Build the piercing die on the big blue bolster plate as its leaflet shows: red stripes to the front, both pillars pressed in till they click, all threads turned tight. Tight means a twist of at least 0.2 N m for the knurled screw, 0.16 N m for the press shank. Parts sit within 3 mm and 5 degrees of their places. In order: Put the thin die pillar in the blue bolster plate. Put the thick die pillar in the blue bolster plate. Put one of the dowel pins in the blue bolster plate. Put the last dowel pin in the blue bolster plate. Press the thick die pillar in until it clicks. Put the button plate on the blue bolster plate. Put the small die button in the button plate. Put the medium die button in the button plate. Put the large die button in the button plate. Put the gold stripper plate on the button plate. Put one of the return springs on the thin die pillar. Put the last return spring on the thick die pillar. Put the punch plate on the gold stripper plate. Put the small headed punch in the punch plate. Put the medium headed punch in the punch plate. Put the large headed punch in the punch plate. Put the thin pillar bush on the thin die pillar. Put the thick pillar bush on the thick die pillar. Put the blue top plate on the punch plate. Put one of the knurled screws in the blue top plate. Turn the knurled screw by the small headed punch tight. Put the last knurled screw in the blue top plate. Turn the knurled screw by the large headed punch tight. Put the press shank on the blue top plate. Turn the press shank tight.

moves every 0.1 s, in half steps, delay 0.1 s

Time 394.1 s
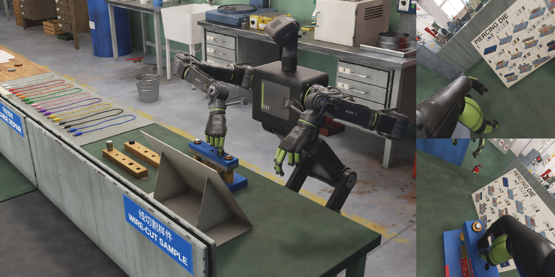C524 R507694669499600500484500401010t516529624i515564625m507544563r490541557l478541552e470635760 L559676603500600500578500563068t515495624i524412626m506411625r490460566l479461559e649654630

R498498502500598502500r499501499
R498498502498600502500
R498498502498598502500e555482425
R500498504498598500500
R500496504500598500500i501490497r500501499
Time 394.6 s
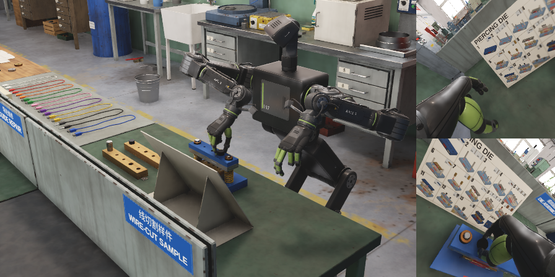C524 R507694669500600500408499461011t515527624i515563625m507545563r490542556l478541551e483629739 L559676603500600500578500563068t515495624i524412626m506411625r490460566l479461559e649654630

R500496502500598500500e547530432
R500496502500584502500
R500498504500566502500
R500496504500540500500
hold
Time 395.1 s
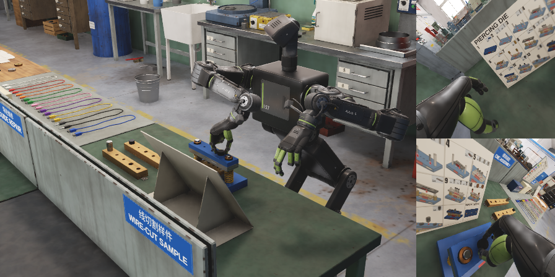C524 R507694669499600501404499528011t514527624i515563625m507545563r490543556l478541551e492635727 L559676602500600500578500563068t515495624i524412626m506411625r490460566l479461559e649654630

hold
Rt503511498i502491498
R500496502498496500500t501505499i500496499
R500496502498478500500t500499500i500501500
R500498502500454500500t500497500i500502500
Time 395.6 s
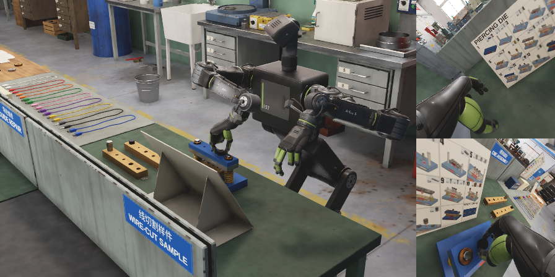C524 R507694669499600500402499522013t514527624i515564625m507545563r490543556l478541551e491634728 L559676603500600500578500563068t515495624i524412626m506411625r490460566l479461559e649654630

R500498504500430500500t500496500i500504500
R500498504500412498500t499497500
R500498504500404498500i500504500m500500501r500500501e450490564
R502500504500402500500t500499500i500503500m500499505r500497503l500499504
R502500504500402500500t501500500m500499506r500498506l500499503
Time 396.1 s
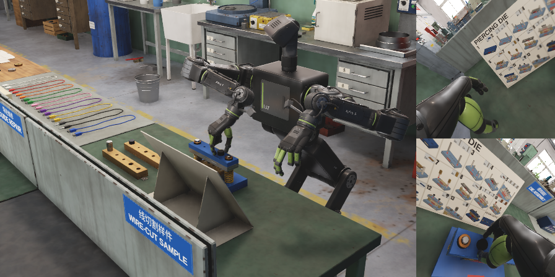C524 R507693669500600500417500444019t514523624i515569625m507544564r490542557l478541552e479632743 L559676603500600500578500563068t515495624i524412626m506411625r490460566l479461559e649654630

R502498502500402498500m499500506r500499504l501498506e451520572
R502500502500402498500m499500506r500500503l501499504
R502500504500402500500m500500505r500500502l501499504
R500498504500410498500r500500502l500500502e475520548
R500496502500418498500m500500502r500500502
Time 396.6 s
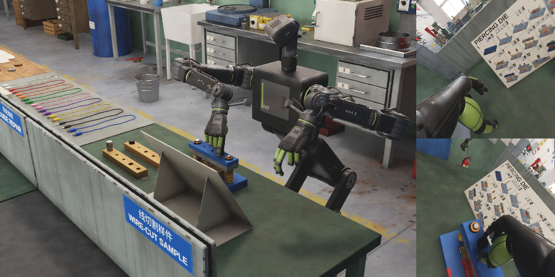C524 R507693669499600501493501400019t515523624i515571626m507544573r490540563l479539559e469638760 L559676603500600500578500563068t515495624i524412626m506411625r490460566l479461559e649654630

R500498502498422498500r500500502l500500501
R502500502500422498500r500500502
R500498502500420498500r500500502e499534486
R500498502500416500500
R500498502500412500500
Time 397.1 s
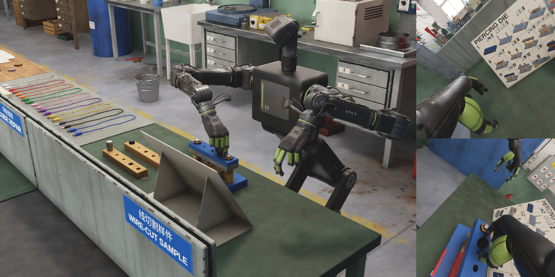C524 R507693669500600500557500418019t515523624i515571626m506543574r490540566l478539560e467646760 L559677603500600500578500563068t515495624i524412626m506411625r490460566l479461559e649654630

R502498502500408500500
R500498502500404500500e535522425
R500498504500402500500 Le502498500
R500496504500402500500
R502496502498416500500
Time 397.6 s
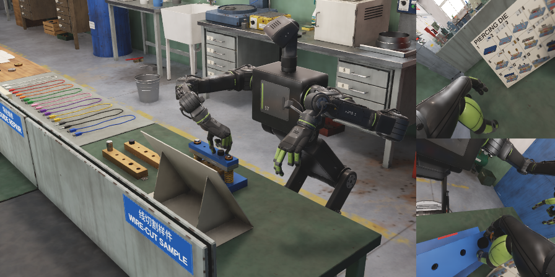C524 R507693669501600500600499501019t515523624i515571626m506543574r490540566l478539560e477653739 L559676602500600500578500563068t515495624i524412626m506411625r490460566l479461559e649654630

R502502502500436502500
R500498504500462504500
R500498504500486502500
R498498504
hold
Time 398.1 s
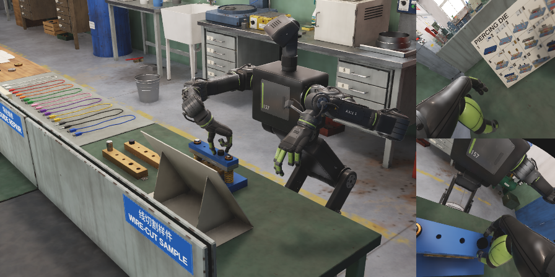C524 R507693669501600499595500532019t515523624i515571626m506543574r490540566l478539560e483654731 L559676603500600500578500563068t515495624i524412626m506411625r490460566l479461559e649654630

Rt500503500i500496500
Rt500505500i500495500
Ri500495500
R502500504t500504500i500499500
R500500504500502502500t500504500
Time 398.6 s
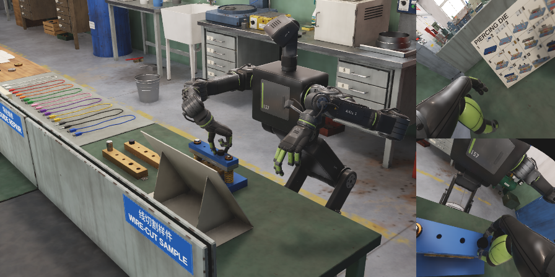C524 R507693669500600500595500532013t515527624i515567626m506543574r490540566l478539560e483653731 L559676603500600500578500563068t515495624i524412626m506411625r490460566l479461559e649654630

Rt500501500
R500500502502502500500t500502499i500493498r500500499
R502500502500518500500t501506498i501488497m500500497r500500497l501500498
R502500504500542500500t501508498i501488497e471500535
R498498504500568500500t501509498m500500497r500500497l501500497
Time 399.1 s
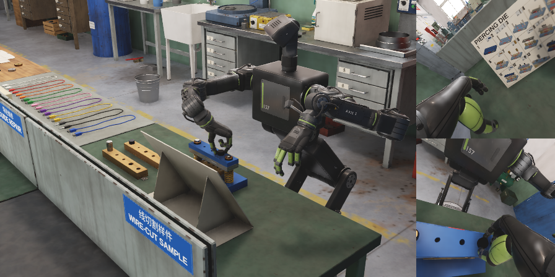C524 R508694669499600500598501522011t515528624i515565625m506544572r490540564l479539559e482654732 L559676602500600500578500563068t515495624i524412626m506411625r490460566l479461559e649654630

R498498504498586500500t502511497m500500497r500500497
R498500504498596500500i502489497m500500497r500500497l501500497e450494580
R500500504498600500500m500500497r500500497
R500500502498598500500t502509498m500500497r500500497l500500498
R500500502498596500500m500500497l500500498e480452558
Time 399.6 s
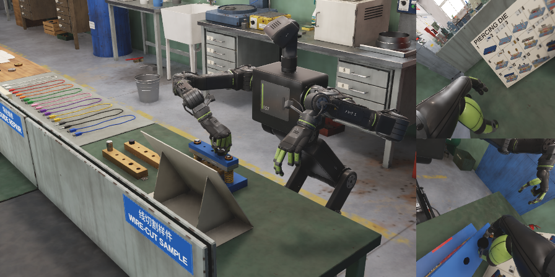C524 R507694669499600501582501442010t514529624i516565625m507544568r490540560l479539555e470652751 L559676603500600500578500563068t515495624i524412626m506411625r490460566l479461559e649655630

R500500502498590500500m500500497r500501498l500501498e494432542
R500500504498580500500
R500498504498576500500m500501498r500501498l500501499
R500500504498576500500
R500500504500576500500e510486483
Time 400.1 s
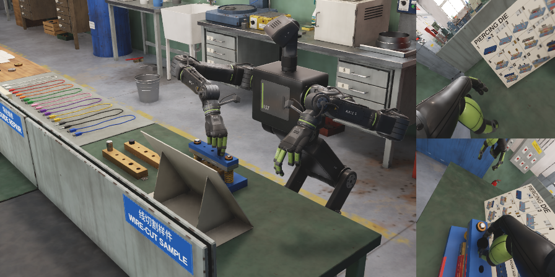C524 R507694669499600500510500400011t515529624i516565625m507545564r490541557l479540552e470634761 L559676603500600500578500563068t515495624i524412626m506411625r490460566l479461559e649654630

R498500502500582500500i501491498m500501499r499501499l500501499
R498500502498592500500i501490497
R500498502498596502500r499502499l500501499
R500498502500598502500t501511497
R498498502500600502500
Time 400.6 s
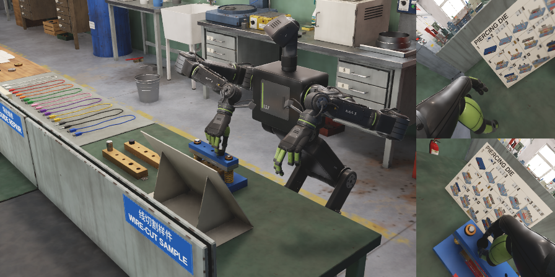C524 R507694669500600500439500421011t515528624i516564625m507546563r490542556l478542551e475631752 L559676603500600500578500563068t515495624i524412626m506411625r490460566l479461559e649654630

R498498502500600502500e559488423
R498498502500598500500
R498498502500598500500e547528432
R500498502500590500500
R500498504500572500500t504511497i501492498
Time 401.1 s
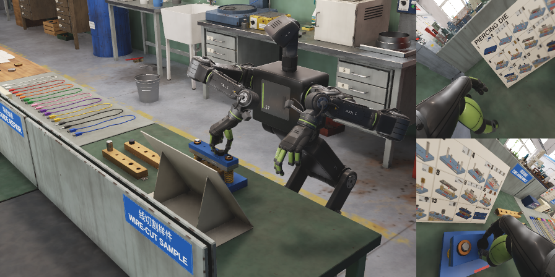C524 R507694669500600500400500508012t513528624i516564625m507546563r490543556l478542551e490633730 L559676603500600500578500563068t515495624i524412626m506411625r490460566l479461559e649654630

R500498504500546502500
R500498502500520500500
hold
Rt505512497
hold
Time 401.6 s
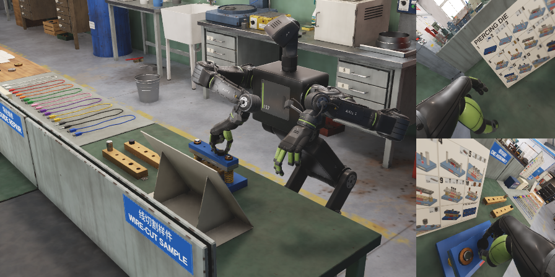C524 R507694669499600500404499529012t514528624i516564625m507546563r490543556l478542551e493634727 L559676603500600500578500563068t515495624i524412626m506411625r490460566l479461559e649654630

Rt502506499i500496499
R498496502t499500500i500500501
R498496502500488498500t500498500i500502500
R500498504500466498500t500497500i500504500
R500498504500440498500
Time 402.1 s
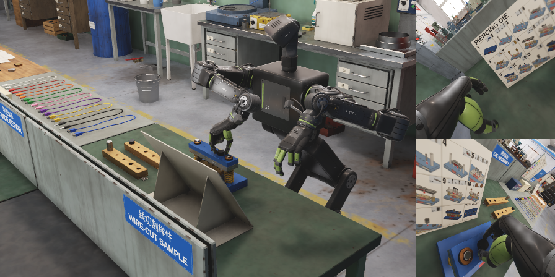C524 R507694669499600500402500517016t513525624i515566625m507545563r490543556l478542551e491634728 L559676602500600500578500563068t515495624i524412626m506411625r490460566l479461559e649654630

R500498504500418498500i500502500
R502498504500406498500e452490558
R502498504500402500500
R502498502500402500500t501500500i500501500m500499503r500498502l500499502
R502498502500402498500i500502500m500498507r500499504l500499503e449516572
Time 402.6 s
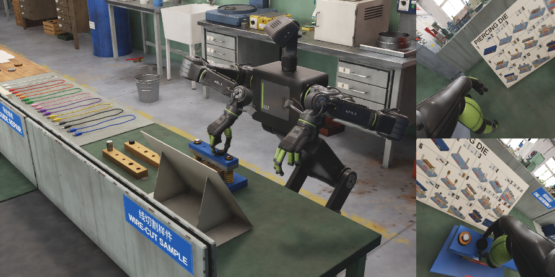C524 R507694669500600500417500444018t513524624i515568625m507545563r490543556l478542551e481632741 L559676603500600500578500563068t515495624i524412626m506411625r490460566l479461559e649654630

R500498502500402498500m500498507r501497505l501498506
R500498504500402498500t501499500i500502500m500499507r500499506l501499504
R502498504500406498500m500500505r500500504l500500503e471524554
R500498502498414498500m500500502r500501503l500500502e483516537
R500498500498420498500m500501502r500500502
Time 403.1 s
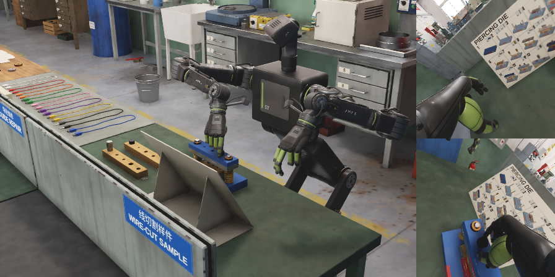C524 R507694669499600501494501400019t515523624i515571625m507543573r490541563l478540557e469638759 L559676603500600500578500563068t515495624i524412626m506411625r490460566l479461559e649654630

R500498500500422496500r500500502
R500498502500422498500l501500501e495540493
R500498502498420498500r500500501
R500496502500414498500
R502498504500410500500l500499501e520536442
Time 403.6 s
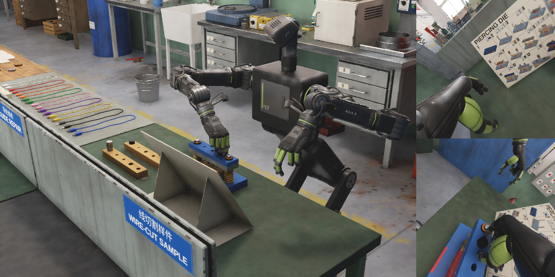C524 R507694669500600501570500428019t515523624i515571625m507544574r490540566l479540559e468650757 L559676603500600500578500563068t515495624i524412626m506411625r490460566l479461559e649654630

R502498502498406500500
R500496502498402500500
R500496502500400500500e552504415
R500498502500408500500
R500498504500426502500
